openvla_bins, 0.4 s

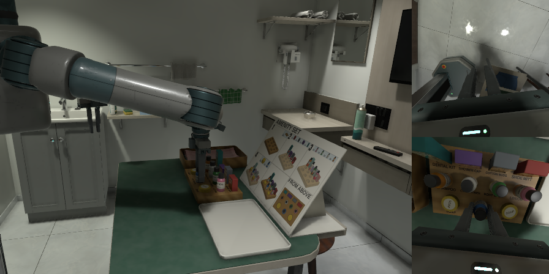R -23 156 1174, -2 96 28, 24 28 -93, 35. L -548 -35 1473, -2 96 28, 79 -15 60, 22. Base. Camera 525, 2 -96 -28

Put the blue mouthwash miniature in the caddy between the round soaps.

128 127 128 127 128 128 99 128 128 128 128 128 128 43 128 128 128
